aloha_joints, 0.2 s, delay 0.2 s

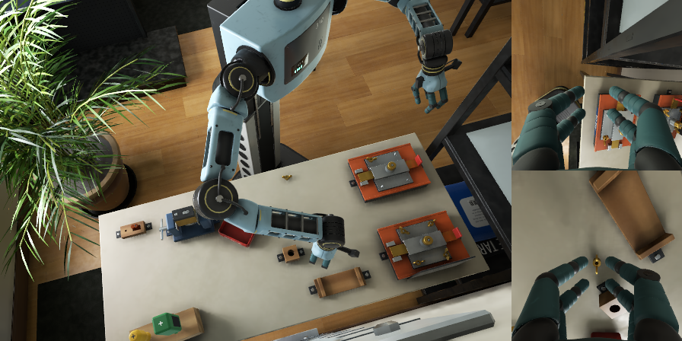R joints 58 64 -87 96 -107 66 -71, 429 -323 50, 0 0 -100, 28 -96 0, 23, tips 19 -19 131, 19 20 131, -19 20 131, -19 -19 131. L joints 30 58 -39 126 -128 92 19, 431 248 182, 28 0 -96, 82 -51 24, 33, tips 19 25 131, 19 -24 131, -19 -24 131, -19 24 131. Torso joints 831. Base. Camera 483 -593 1138, -32 30 -90, 78 63 -7
[0.520, 1.006, -0.676, 2.194, -2.232, 1.614, 0.331, 0.29, 0.019, 0.025, 0.131, 0.019, -0.024, 0.131, -0.019, -0.024, 0.131, -0.019, 0.024, 0.131, 1.020, 1.112, -1.521, 1.677, -1.867, 1.159, -1.234, 0.20, 0.019, -0.019, 0.131, 0.019, 0.020, 0.131, -0.019, 0.020, 0.131, -0.019, -0.019, 0.131, 0.831, 0.000, 0.000, 0.000]

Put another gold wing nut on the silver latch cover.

[0.520, 1.006, -0.676, 2.194, -2.232, 1.613, 0.331, 0.30, 0.019, 0.025, 0.131, 0.019, -0.025, 0.131, -0.019, -0.024, 0.131, -0.019, 0.025, 0.131, 0.982, 1.072, -1.536, 1.617, -1.889, 1.108, -1.231, 0.05, 0.019, -0.010, 0.131, 0.019, 0.010, 0.131, -0.019, 0.013, 0.131, -0.019, -0.010, 0.131, 0.831, 0.000, 0.000, 0.000]
